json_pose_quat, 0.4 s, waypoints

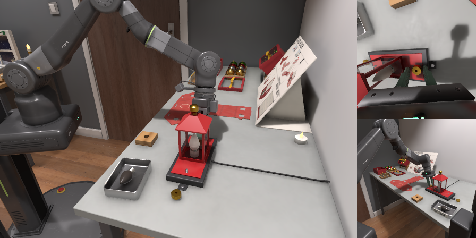R 659 -263 44, -13 -29 -95, 42 85 -31, 35. Base. Camera 520 -906 451, 9 88 -47, 99 -12 -4
{"arm": {"position": [0.659, -0.263, 0.044], "rotation": [0.031, -0.225, -0.961, 0.156], "gripper": 0.035}, "base": [0.000, 0.000, 0.000]}

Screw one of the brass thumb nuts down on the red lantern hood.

{"arm": {"rotation": [0.046, -0.130, -0.979, 0.150], "gripper": 0.020}}
